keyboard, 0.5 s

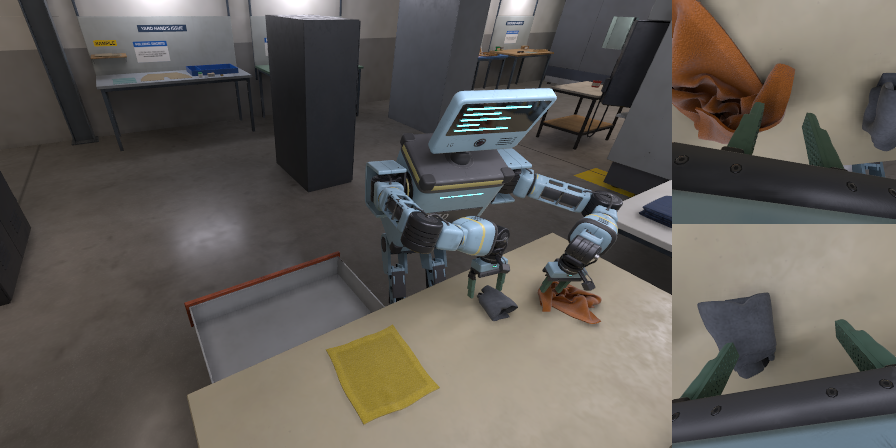R 531 834 887, 5 98 -18, -94 -2 -34, 110. L 769 836 903, 0 98 21, -100 0 -1, 45. Base. Camera 1756, 1 54 84, 100 -2 0

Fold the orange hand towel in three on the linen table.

R> d27 f1 w11 k1 q1
